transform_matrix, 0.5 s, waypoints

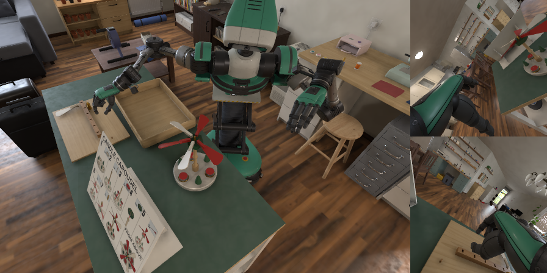R 381 -647 159, 27 -35 -90, 49 -75 44, 11, tips 15 28 124, 15 66 125, 6 43 74, -10 40 66, -21 39 60. L 556 149 310, 42 -6 -90, -65 67 -35, 96, tips 15 12 123, 21 -106 124, 4 -106 125, -13 -107 122, -28 -104 102. Base. Camera 1109 -154 834, -67 -2 -74, -5 100 2
right matrix: 0.828 0.494 0.267 0.381 0.561 -0.751 -0.348 -0.647 0.029 0.437 -0.899 0.159; gripper: 0.011; thumb: 0.015 0.028 0.124; index: 0.015 0.066 0.125; middle: 0.006 0.043 0.074; ring: -0.010 0.040 0.066; little: -0.021 0.039 0.060
left matrix: -0.628 -0.652 0.424 0.556 -0.739 0.670 -0.064 0.149 -0.242 -0.354 -0.904 0.310; gripper: 0.096; thumb: 0.015 0.012 0.123; index: 0.021 -0.106 0.124; middle: 0.004 -0.106 0.125; ring: -0.013 -0.107 0.122; little: -0.028 -0.104 0.102
base: 0.000 0.000 0.000

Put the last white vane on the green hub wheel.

right matrix: 0.983 -0.007 0.185 0.310 0.072 -0.908 -0.413 -0.740 0.171 0.419 -0.892 0.124; middle: 0.007 0.043 0.073; little: -0.022 0.040 0.059
left matrix: -0.628 -0.652 0.424 0.556 -0.739 0.670 -0.064 0.149 -0.242 -0.353 -0.903 0.310
